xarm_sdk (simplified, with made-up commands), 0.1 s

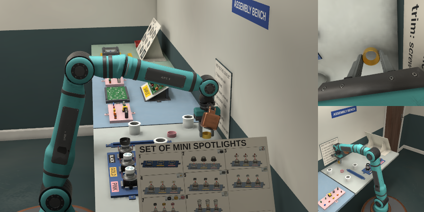R 742 -54 39, 0 0 -100, 100 -7 0, 42. Base. Camera 118 -1952 858, 20 92 -33, 98 -21 -1
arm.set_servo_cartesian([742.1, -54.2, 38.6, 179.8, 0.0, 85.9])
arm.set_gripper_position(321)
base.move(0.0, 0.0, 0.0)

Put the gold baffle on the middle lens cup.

arm.set_servo_cartesian([704.2, -75.6, 81.5, 179.7, 0.0, 85.8])
arm.set_gripper_position(274)
base.move(0.1, 0.2, 0.0)
